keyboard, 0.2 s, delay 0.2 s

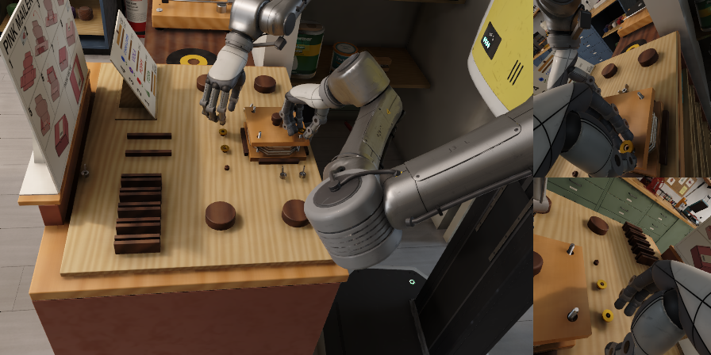R -21 673 916, -2 100 -5, -45 -5 -89, 44, tips 14 21 134, 25 81 136, 7 80 135, -11 81 131. L 152 641 836, -3 100 3, 68 4 -73, 13, tips 16 -34 134, 25 -64 135, 6 -62 135, -11 -58 131. Base. Camera 735, 8 69 72, 99 -11 0

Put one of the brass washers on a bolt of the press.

L> x13
